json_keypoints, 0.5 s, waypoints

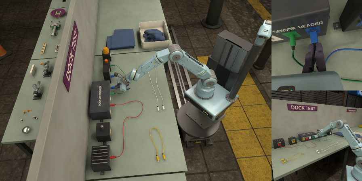R 662 -403 51, 62 -47 -63, -57 -82 5, 5. Base. Camera 1162 559 1297, -37 -52 -77, -78 62 -5
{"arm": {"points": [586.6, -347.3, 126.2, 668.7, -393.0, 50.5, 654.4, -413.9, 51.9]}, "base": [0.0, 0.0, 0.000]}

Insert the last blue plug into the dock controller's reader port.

{"arm": {"points": [598.4, -355.9, 125.2, 679.6, -404.2, 50.6, 668.3, -420.7, 51.6]}}
